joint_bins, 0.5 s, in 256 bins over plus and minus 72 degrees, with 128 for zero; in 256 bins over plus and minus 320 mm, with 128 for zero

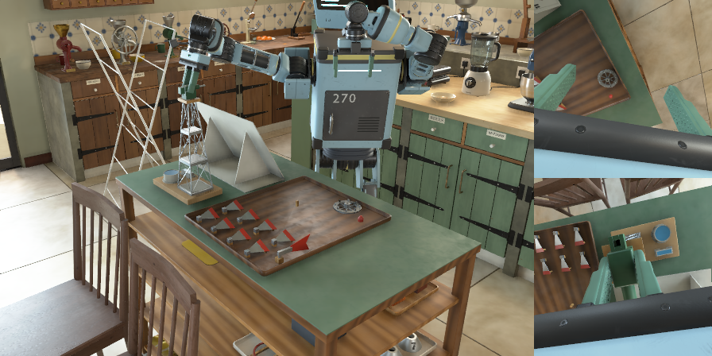R joints 151 66 -120 68 -94 98 -136, 461 -634 1278, 22 -26 -94, -76 -65 0, 28. L joints 125 -2 -69 77 -70 113 -93, 361 -65 1306, 0 0 -100, 0 100 0, 110. Torso joints 501. Base. Camera 2186 -344 1692, -92 -1 -40, -1 100 -1

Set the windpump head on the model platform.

128 128 128 128 128 128 128 91 128 128 128 128 128 128 128 255 128 128 128 128
